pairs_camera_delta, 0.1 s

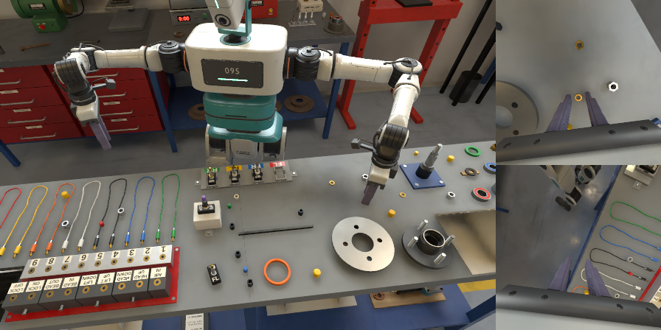R -478 -79 992, 3 69 73, 33 68 -65, 34. L 391 103 965, 3 69 73, 41 -67 62, 33. Base. Camera 797, -3 -68 -73

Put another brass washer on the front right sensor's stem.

L: position x=+0 y=+0 z=+0 grip=-33 | base forward=+0 left=+0 turn_left=+0.0
